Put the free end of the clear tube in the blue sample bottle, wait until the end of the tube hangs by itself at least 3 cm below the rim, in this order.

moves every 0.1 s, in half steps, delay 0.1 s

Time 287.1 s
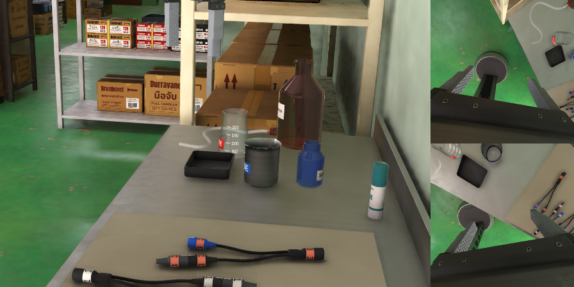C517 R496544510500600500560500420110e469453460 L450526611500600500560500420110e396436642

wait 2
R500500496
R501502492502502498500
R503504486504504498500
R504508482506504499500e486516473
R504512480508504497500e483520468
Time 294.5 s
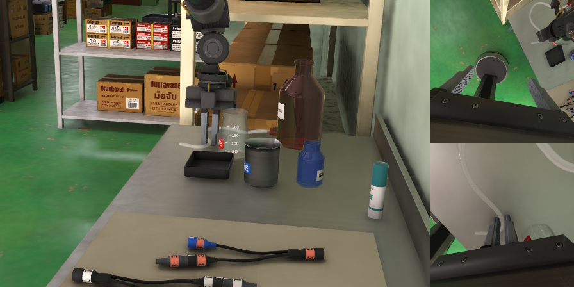C517 R504611592497599486598500482007e488507554 L450526611500600500560500420110e396436642

hold
hold
R500500500500500500497
hold
hold
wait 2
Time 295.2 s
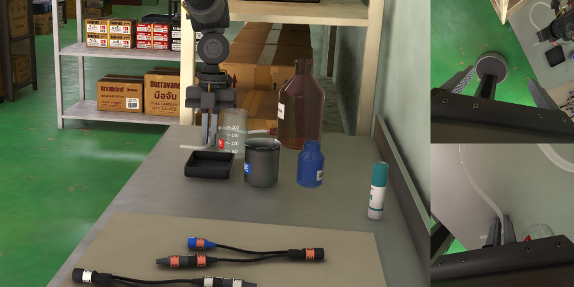C517 R504611592497599486598500482007e488507554 L450526611500600500560500420110e396436642

hold
R502484504498498500500
R505462508498496498500
R513430513498492496500
R517404515496490496500e501428512
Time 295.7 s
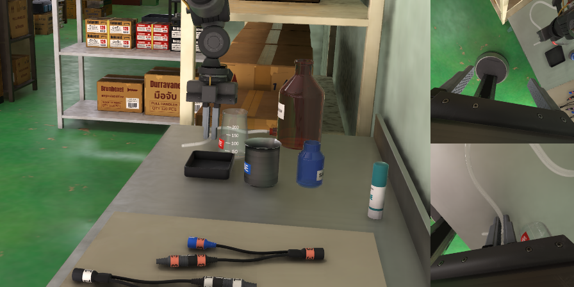C517 R505606593499599486599499484007e488505555 L450526611500600500560500420110e396436642

R518390520494488496500
R519390518495486494500
R527394508495484492500
R541398495493480491500
R557410473491474489500
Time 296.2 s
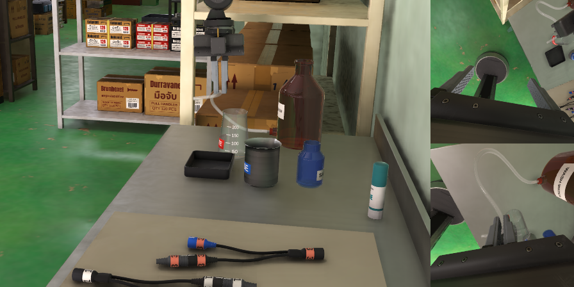C517 R511579596506598482600493496007e488486557 L450526611500600500560500420110e396436642

R568426454491470487500
R578448434493468485500e512448455
R583466425493468483500e517460441
R581480419493468483500e520472431
R577488418493470483500
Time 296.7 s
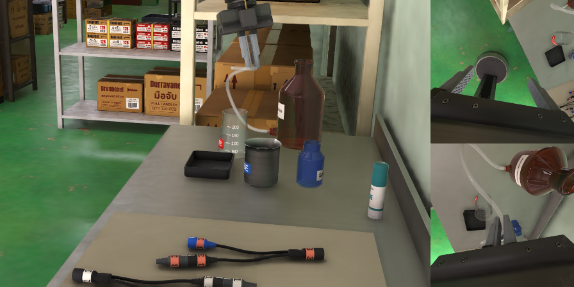C517 R529564582523595480595482524007e489473549 L450526611500600500560500420110e396436642

R572498414493472485500
R564504413495472486500e526516404
R554514412497474488500e525528392
R546524412497478488500e520536389
R540530413499478488500e513538393
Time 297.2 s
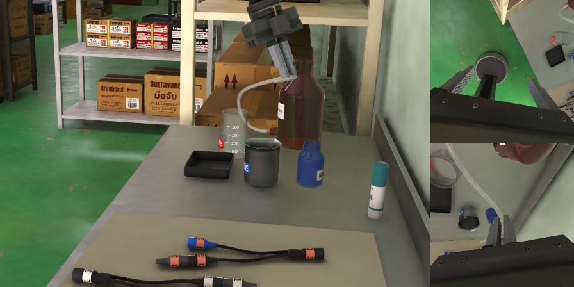C517 R546565561539590483584472547007e495473526 L450526611500600500560500420110e396436642

R533532417499480490500e507546392
R526524432499484492500
R518516453499490494500
R510508479e497512470 L498500502
R503502494500498498500
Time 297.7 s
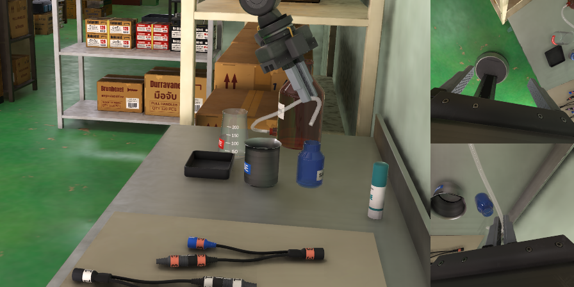C517 R553572543548587488574467558007e497482504 L450526611500600500560500420110e396436642

hold
hold
hold
R500500502
R501506506504502496500
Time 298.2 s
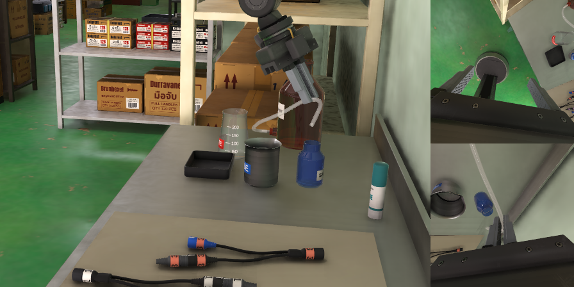C517 R553572543548587488574467559007e497483502 L450526611500600500560500420110e396436642

R503512514509504491500
R506520519511506487500
R510522523513506485500
R508520521511504487500
R505514514509504489500
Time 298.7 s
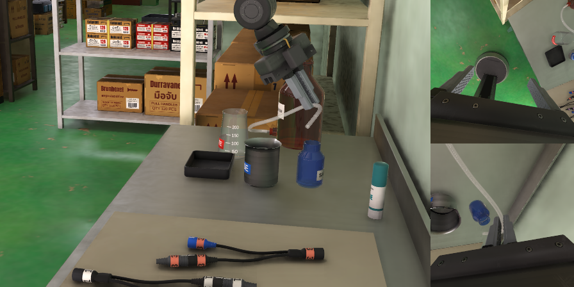C517 R555576547555583493573456552007e497486502 L450526611500600500560500420110e396436642

R501506508
hold
R500500502
hold
hold
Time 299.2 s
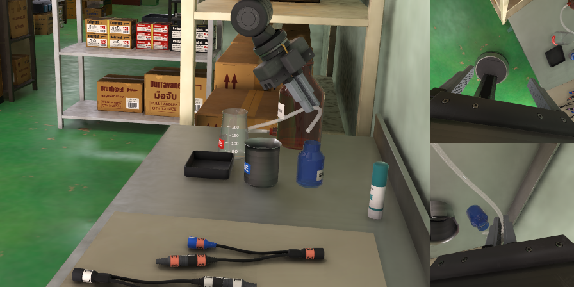C517 R555577549558581495572451550007e497488503 L450526611500600500560500420110e396436642

hold
R494498496502492502500
R489494493501484506500
R485492489499476508500
R481490486499470510500
R479490484499468510500
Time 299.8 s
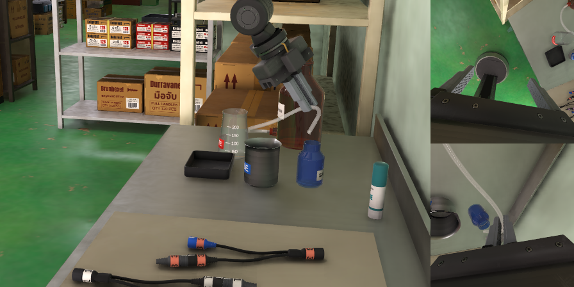C517 R553576548556583501568454557007e496487497 L450526611500600500560500420110e396436642

R479490486499470510500
R483492490499474510500
R487494493499480508500
hold
hold
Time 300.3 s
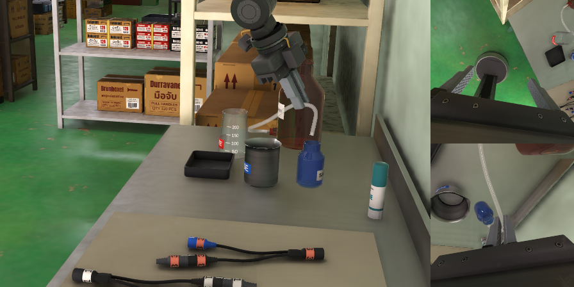C517 R549574545547587513556460572007e493486486 L450526611500600500560500420110e396436642

hold
R502506504
R503514506
R504522504
R502530500500502500500e505510512
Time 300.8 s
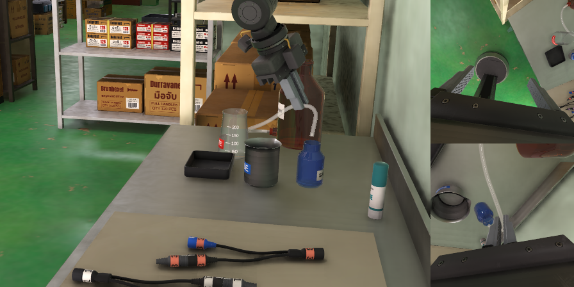C517 R549576546546588513555460573007e493487486 L450526611500600500560500420110e396436642

R498534496500504500500
R499534490500508500500
R499534484500518500500e502532502
R500534482500526500500
R501532484500530500500
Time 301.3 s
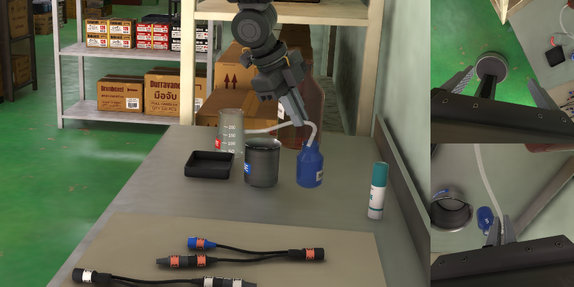C517 R549584544547588510560460569007e494491488 L450526611500600500560500420110e396436642

R501526490500530500500
R498518496500526500500
R496510502500520500500
R496506504500514500500
R496504506500510500500
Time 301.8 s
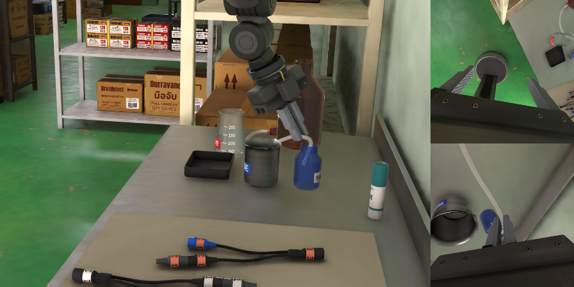C517 R549590542548588499575460553007e496496494 L450526611500600500560500420110e396436642

hold
hold
hold
hold
R498496498500494500500
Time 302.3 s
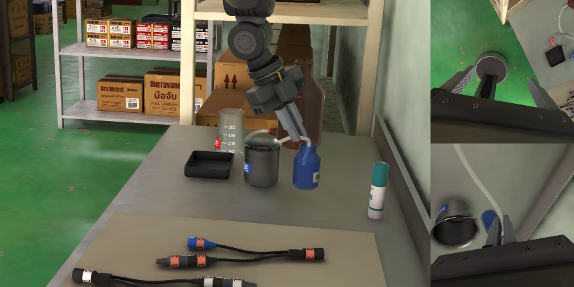C517 R549590542548588497577460550007e496496496 L450526611500600500560500420110e396436642

R495492494500486500500
R493490489500480500500
R493490485500478500500
R493496487500480500500
R493502489500482500500
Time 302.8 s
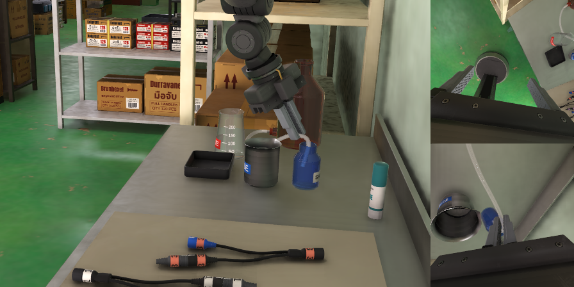C517 R547589541548588502570460559007e495495490 L450526611500600500560500420110e396436642

R494506496
R496506502500496500500
R496506506500498500500
R496504506
hold
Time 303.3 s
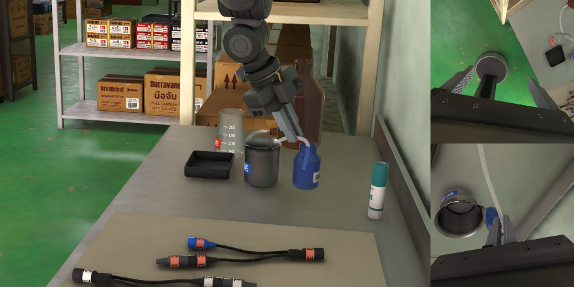C517 R546590540548588506565460564007e494495486 L450526611500600500560500420110e396436642

R498500502
hold
hold
hold
hold
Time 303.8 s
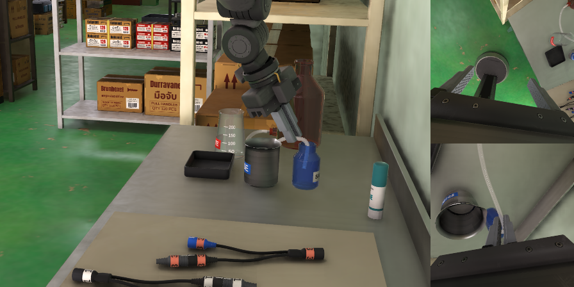C517 R546590540548588507565460565007e494496486 L450526611500600500560500420110e396436642

hold
hold
hold
hold
hold
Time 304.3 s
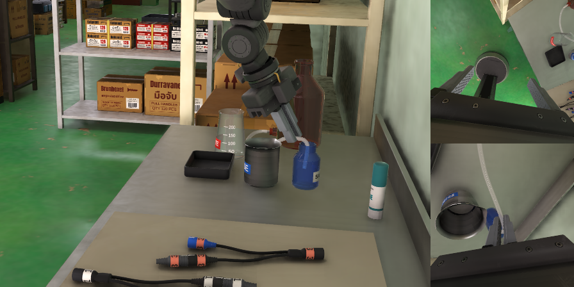C517 R546590540548588507565460565007e494496486 L450526611500600500560500420110e396436642

hold
hold
hold
hold
hold
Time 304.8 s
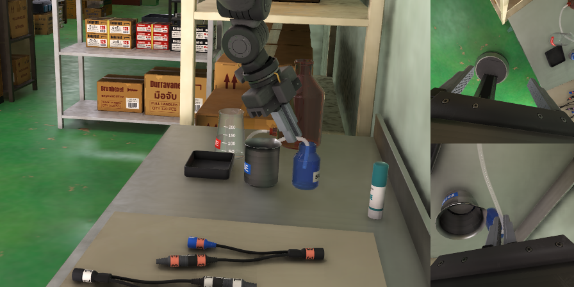C517 R546590540548588507565460565007e494495486 L450526611500600500560500420110e396436642

hold
hold
hold
hold
hold
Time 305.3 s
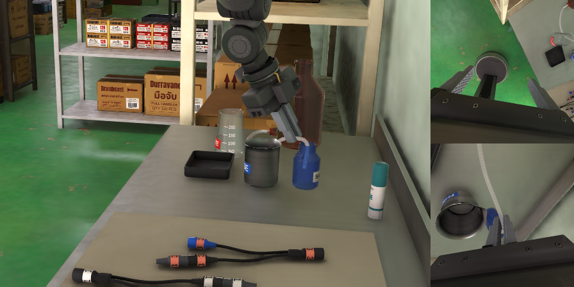C517 R546590540548588507565460565007e494495486 L450526611500600500560500420110e396436642

hold
hold
hold
hold
hold
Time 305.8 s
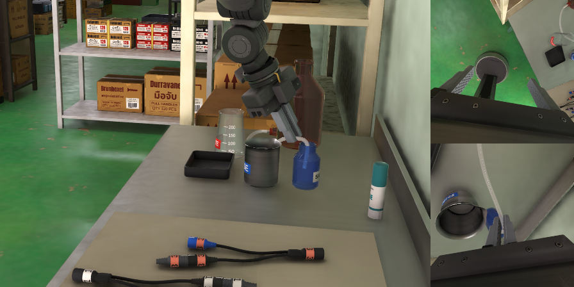C517 R546590540548588507565460565007e494495486 L450526611500600500560500420110e396436642

hold
hold
hold
hold
hold
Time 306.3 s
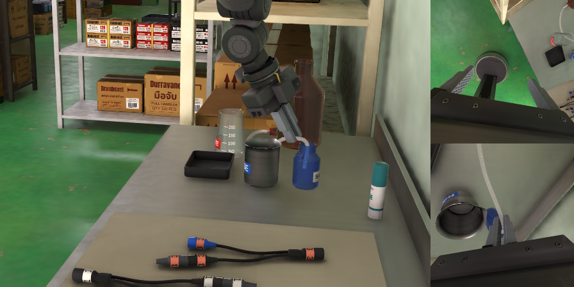C517 R546590540548588507565460565007e494495486 L450526611500600500560500420110e396436642

hold
hold
hold
hold
R502494500500494500500
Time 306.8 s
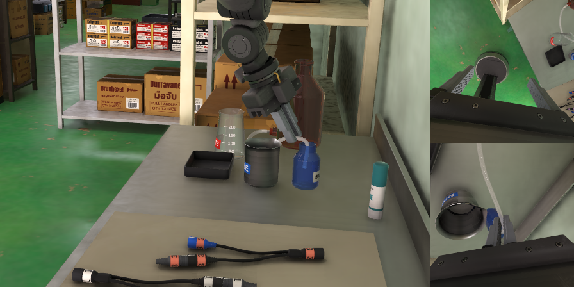C517 R546590540548588507565460565007e494495486 L450526611500600500560500420110e396436642

R502488500500488500500
R504478502500484500500
R503472508500484500500
R501464512500488500500e498476496
R501456516500492500500
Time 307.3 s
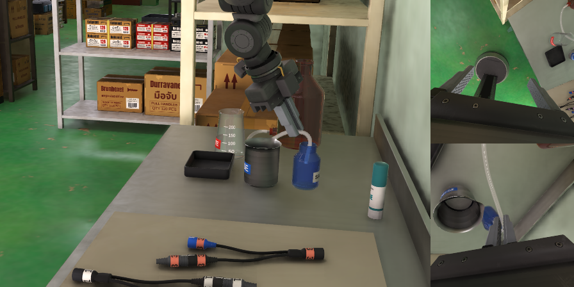C517 R547586541547588511558460571007e493494484 L450526611500600500560500420110e396436642

R504452520500498500500
R506448525498504500500
R513442535492514497500
R518436548486524497500
R517434562484532497500
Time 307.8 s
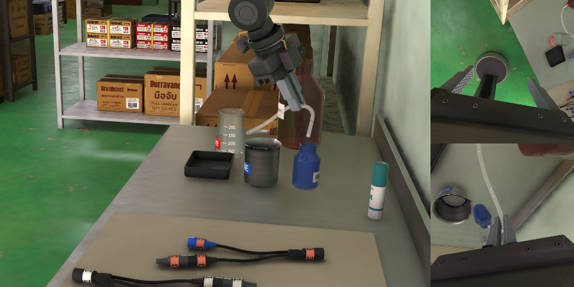C517 R548574546547588509559461571007e494487488 L450526611500600500560500420110e396436642

R510434571484538499500
R489444577488540501500e503460651
R469454584492540503500e489452656
R450466586494540505500e475452654
R438472589495540508500e463458651
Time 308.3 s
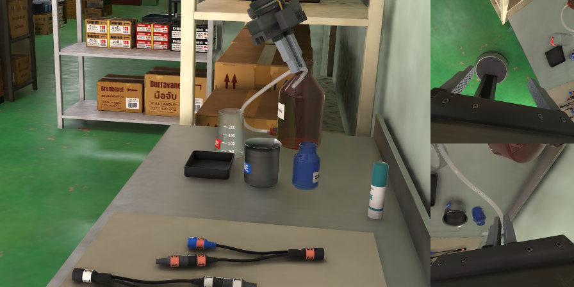C517 R548560564546588485578468554007e496477522 L450526611500600500560500420110e396436642

R428478592499540510500e453464645
R424486592501540512500e445474632
R423500584503538512500e448494616
R423518578505538512500e451512600
R424544564507536515500
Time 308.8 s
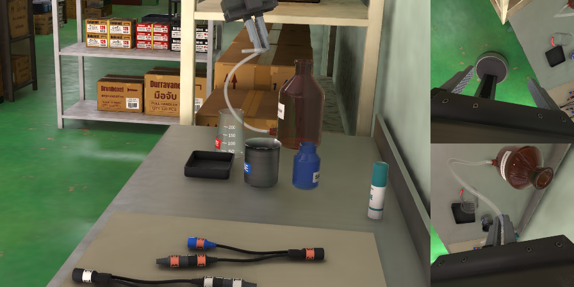C517 R530555587530591471594476523007e485469556 L450526611500600500560500420110e396436642

R431566552509532517500
R439586533511526517500
R450596518513522515500
R457604504515518513500
R460602501513516513500
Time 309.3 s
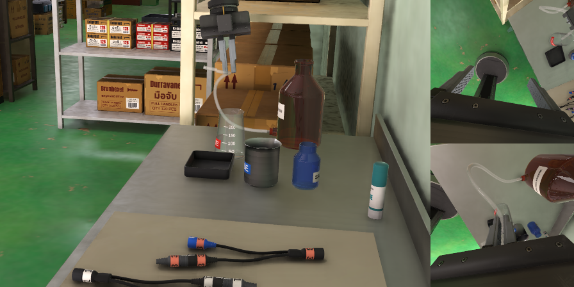C517 R513572598510596473599488496007e481482567 L450526611500600500560500420110e396436642

R466594501511514511500
R470584503511512509500
R480564502509508507500
R486550499508506505500
R490544499506504503500
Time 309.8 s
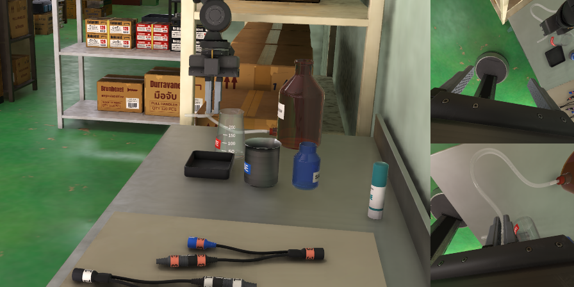C517 R505595599499598481599498484007e485497562 L450526611500600500560500420110e396436642

R492542497
R494544496504502500500
R498540496
R498534496504500500500
R498524498
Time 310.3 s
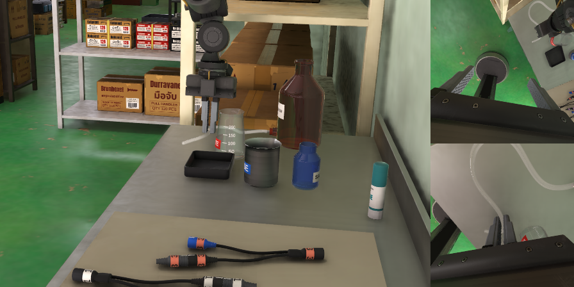C517 R504606598497599485598500481007e485505560 L450526611500600500560500420110e396436642

R500514498
hold
hold
hold
R500498500500500500540
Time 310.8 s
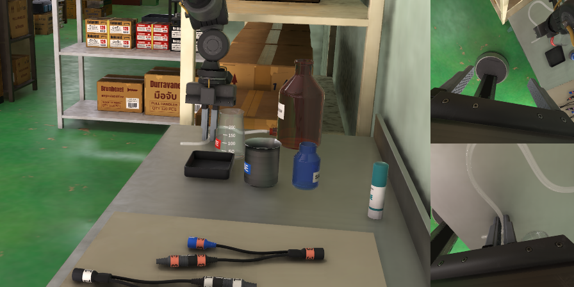C517 R504610598497599486598500481007e485508560 L450526611500600500560500420110e396436642

R500498500500500500540
R500500500500500500540
R498500500500500500540
R498500500500500500540
R500498500500500500527
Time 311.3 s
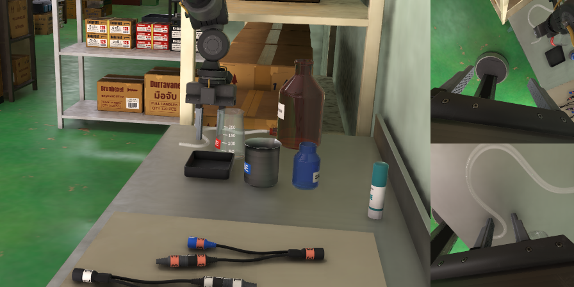C517 R504610598497599486598500481043e485508560 L450526611500600500560500420110e396436642

hold
hold
R500490500502504498500
R502470502506508495500
R506442503511514491500
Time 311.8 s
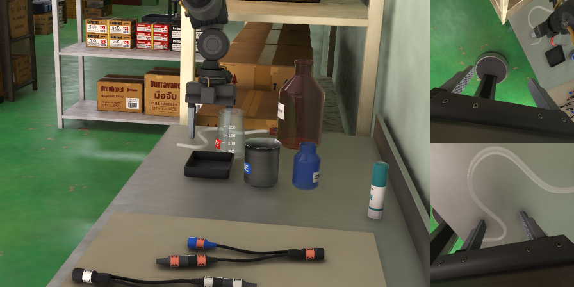C517 R504609598497599487598500481070e486507559 L450526611500600500560500420110e396436642

R508416503515520485500e533436441
R512404503519526484500e534432435
R516404503521528484500e526438434 Le500500502
R522414502521528484500
R530422503519526484500
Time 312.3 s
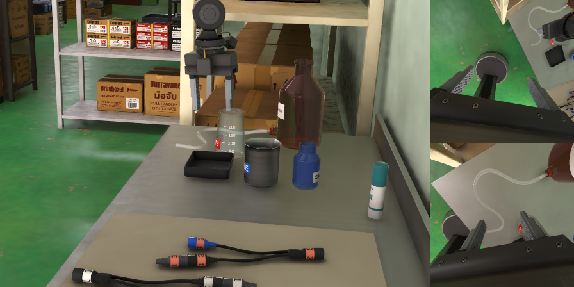C517 R506589599509600500592492462070e493493545 L450526611500600500560500420110e396436642

R536430501519526484500
R538436501520528482500
R540440499522528482500
R542442500522526482500
R546444498522528482500e503474468
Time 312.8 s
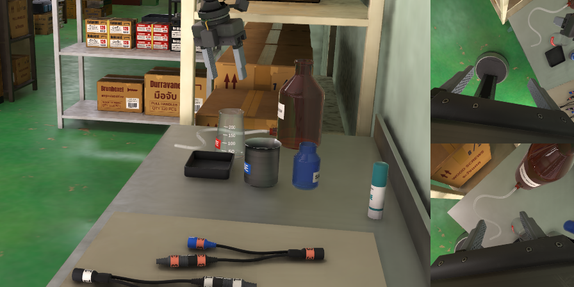C517 R515571599526596514579488440070e496485532 L450526611500600500560500420110e396436642

R546446498520528482500
R548448500520528482500
R550452500522526482500
R554460499522526482500
R558468497520528482500
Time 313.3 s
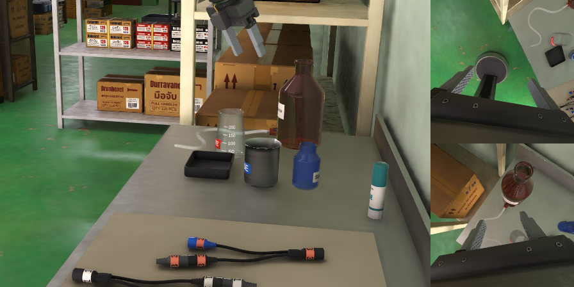C517 R527558599545587522560490420070e496480525 L450526611500600500560500420110e396436642

R567482496520528482500
R577500497522528482500
R575510496519524484500
R562512497515518487500e502520498
R540510499509512491500
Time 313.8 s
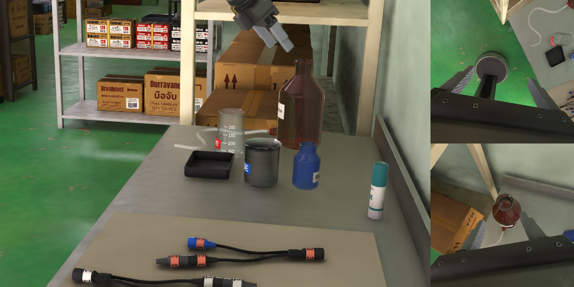C517 R545555598563574524538498407070e497484523 L450526611500600500560500420110e396436642

R516504499
hold
hold
R500500500
R502502500
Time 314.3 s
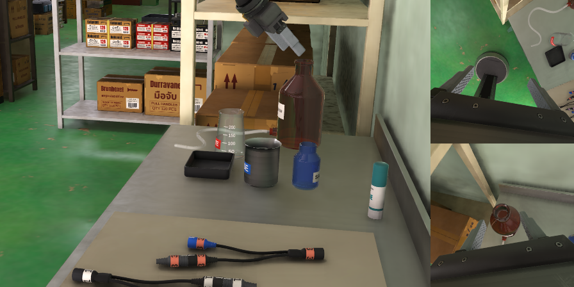C517 R550556598567571523533500406070e497485523 L450526611500600500560500420110e396436642

R512514505
R523526510
R531534513
R535536513
R529532511
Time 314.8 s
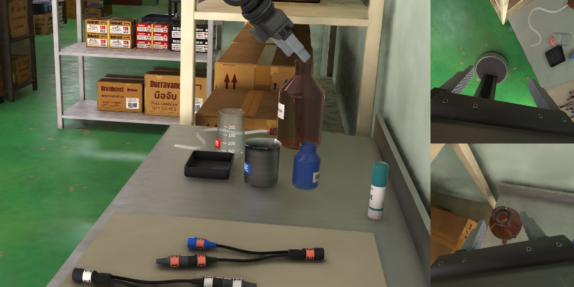C517 R554560599567571523533500406070e497489526 L450526611500600500560500420110e396436642

R523526510
R515516507
R510510503
R504506502
hold
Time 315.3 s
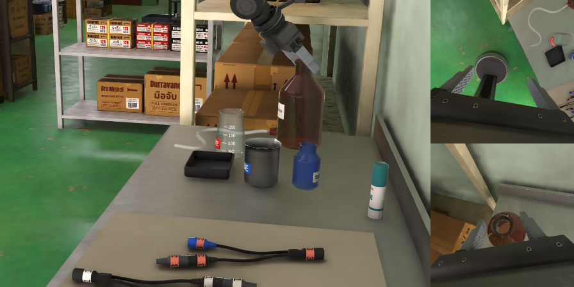C517 R560566601567571523533500406070e497493529 L450526611500600500560500420110e396436642

R500500500
hold
hold
R500498500500500500460
hold
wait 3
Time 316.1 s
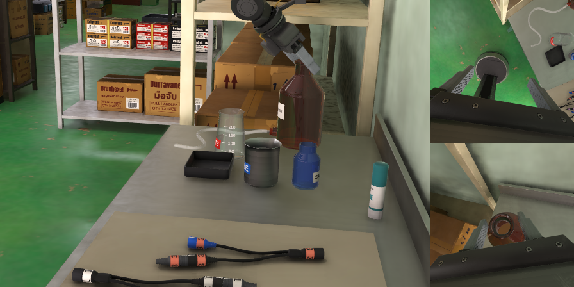C517 R560567601567571523533500406054e497493529 L450526611500600500560500420110e396436642

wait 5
R500496500
R500492500
R502486498502494500500
R506482499502488500500
R514482495500478500500e504486472
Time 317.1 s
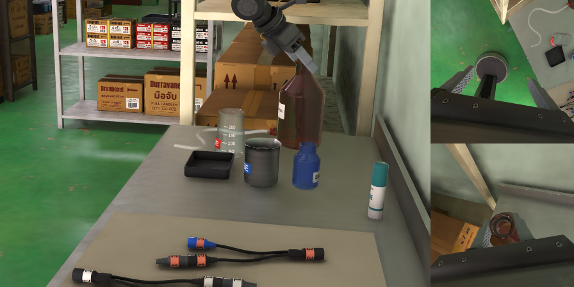C517 R560566601566571524534500406044e497493529 L450526611500600500560500420110e396436642

R521488494500468498500e503486464
R523488490500464498500e505490460
R523488490500464498500
R519492494500466498500
R514498495500472498500
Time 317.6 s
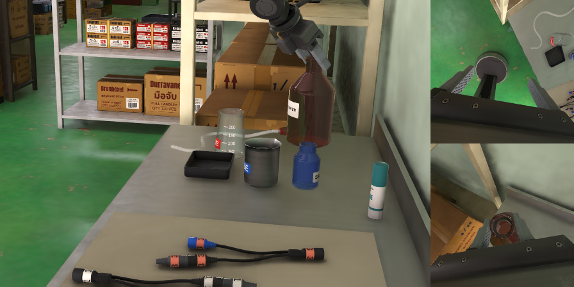C517 R566564600557571541557500418044e498491520 L450526611500600500560500420110e396436642

R508500497500484500500
R502504496500492500500
R498504500
R498504500
hold
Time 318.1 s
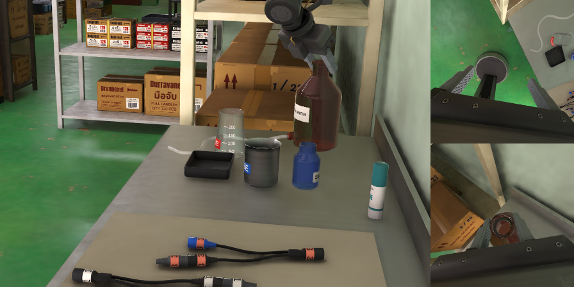C517 R568566599551571549569500427044e498493518 L450526611500600500560500420110e396436642

hold
hold
hold
R498500498500500500514
hold
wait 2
